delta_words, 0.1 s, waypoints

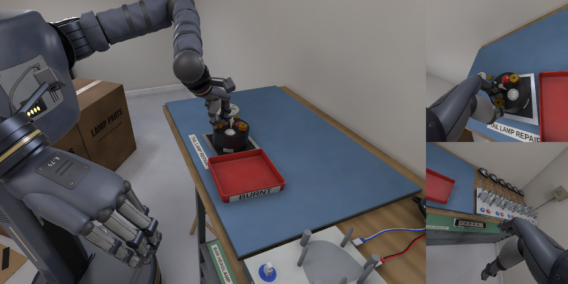R -132 289 195, 0 100 0, 98 0 -18, 96, tips 15 -12 123, 21 106 124, 4 106 125, -13 107 122, -28 104 102. L 20 392 633, 0 100 -1, -59 -1 -81, 16, tips 16 -30 124, 24 -61 125, 6 -62 125, -10 -43 55, -22 -42 51. Base. Camera 497, 1 59 81, 100 -1 0

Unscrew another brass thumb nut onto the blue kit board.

R right 0 L left 1 tipaway 1 ccw 36 close 15t502484495i498508498m501507497r500500500l500500500 B500500500
